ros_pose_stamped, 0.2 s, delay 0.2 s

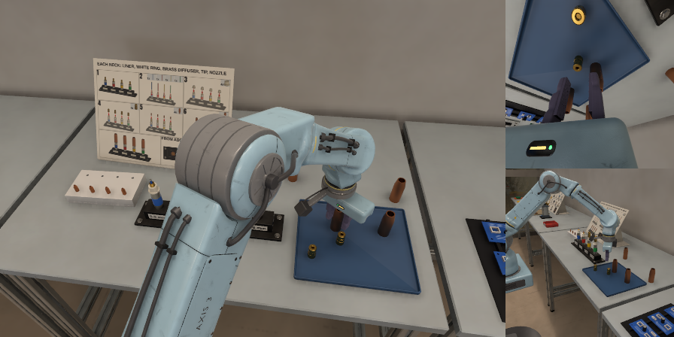R 534 -306 98, 0 0 -100, 67 75 0, 30. Base. Camera 48 -173 717, 71 6 -70, 6 -100 -3
pose: {position: {x: 0.5341, y: -0.3065, z: 0.0985}, orientation: {x: -0.356, y: -0.934, z: -0.002, w: 0.002}}
gripper: {position: 0.0301}
base: {forward: 0.0000, left: 0.0000, turn_left: 0.000}

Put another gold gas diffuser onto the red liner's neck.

pose: {position: {x: 0.5314, y: -0.3242, z: 0.0751}, orientation: {x: -0.092, y: -0.996, z: -0.003, w: 0.000}}
